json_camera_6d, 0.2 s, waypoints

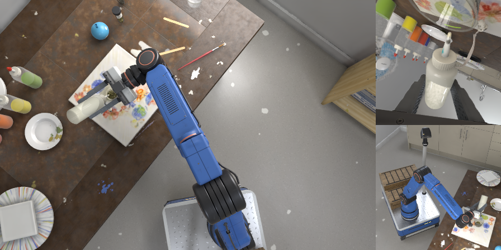R -351 -59 995, -84 54 8, 54 81 20, 53. Camera 1148, 0 -11 -99
{"arm": {"position": [-0.351, -0.059, 0.995], "rotation": [-0.040, -0.213, 0.976, 0.544, 0.815, 0.201], "gripper": 0.053}}

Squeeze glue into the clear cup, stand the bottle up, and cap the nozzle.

{"arm": {"position": [-0.351, -0.060, 0.995], "rotation": [-0.043, -0.208, 0.977, 0.544, 0.816, 0.198], "gripper": 0.051}}
